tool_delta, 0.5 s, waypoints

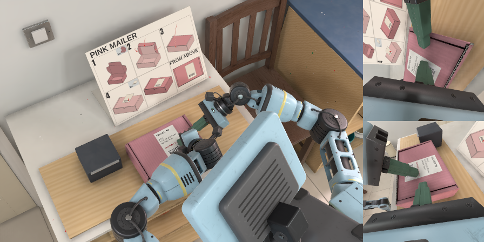R 70 1268 758, -74 55 -38, -45 0 89, 0. L 32 1268 714, -38 71 59, 38 70 -61, 0. Base. Camera 1355, 2 85 53, 100 -3 0

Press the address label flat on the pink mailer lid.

R490501507501498501501 L501461543500500500501 B500500500
